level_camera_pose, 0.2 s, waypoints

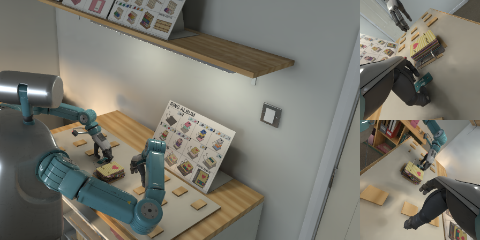R -102 913 1279, 1 100 0, -50 0 87, 89, tips 15 -5 124, 21 99 125, 4 98 125. L -293 991 1507, 0 100 0, -86 0 50, 20, tips 16 -23 106, 17 -71 107, 6 -43 74. Base. Camera 1005, 3 44 90, 100 -8 0
R475728570501600500450500587089t500500500i500500500m500500500 L427748627500600500414500550020t500500500i500500500m500500500 B500500500

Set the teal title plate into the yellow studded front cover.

R474728570500600500449500586089i500499500 L426749627499600500413499550018t501498500i500503500m500500499
